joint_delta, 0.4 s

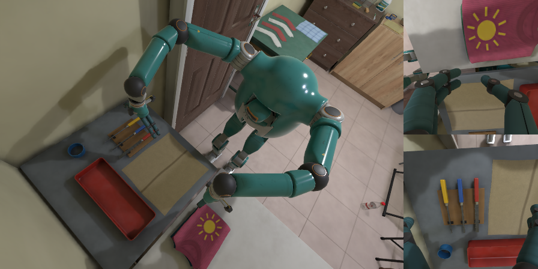R joints 116 72 -105 74 112 -77 -70, 576 -362 142, -1 0 -100, -2 100 0, 126, tips 0 -102 126, 12 102 129, -12 102 129. L joints 112 37 -86 61 -77 85 37, 605 85 129, -2 0 -100, 99 -16 -2, 36, tips 0 27 146, 12 -26 147, -12 -26 147. Torso joints 437. Base. Camera 838 44 924, -47 -19 -86, -66 73 20

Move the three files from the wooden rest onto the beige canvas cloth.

R487501473491507537477500t500512510i500487508m500487508 L506505502506500503503501t500500500i500500500m500500500 T497
